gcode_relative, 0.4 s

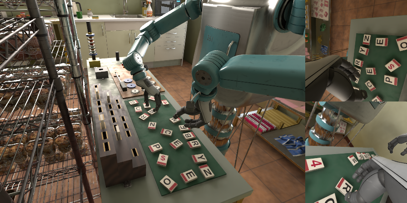R 361 -80 45, -1 2 -100, -46 89 2, 39, tips 15 20 125, 21 74 125, 4 74 126. L 345 175 149, 38 -60 -70, 76 -22 61, 35, tips 15 -22 125, 21 -72 126, 4 -71 125. Base. Camera 597 563 501, -30 -79 -53, -94 33 3

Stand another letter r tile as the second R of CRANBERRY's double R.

T1 G91 G1 X0.2 Y1.5 Z-17.1 A0.0 B0.0 C0.0 S38.4
T2 G91 G1 X0.0 Y0.0 Z0.0 A0.0 B0.0 C0.0 S34.9
